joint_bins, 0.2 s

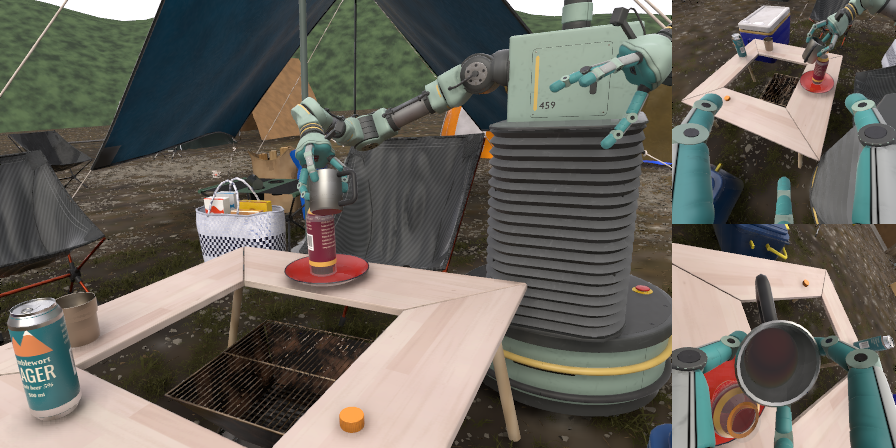R joints 1 65 13 98 119 -77 63, 486 -455 614, 60 49 -64, 70 -70 13, 69, tips 0 -53 146, 32 18 146, -32 18 146. L joints 62 44 -39 141 -127 86 -65, 405 53 770, 36 -75 -55, -69 -61 38, 142, tips 0 82 147, 71 -41 147, -71 -41 147. Torso joints 21. Camera 1338 114 796, -82 -51 -26, -52 85 -6

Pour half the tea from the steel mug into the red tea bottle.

121 118 142 124 131 130 113 97 128 128 128 128 128 128 128 128 128 128 128 128 128 128 128 128 255 128 128 128 128 128 128 128 128 128 128
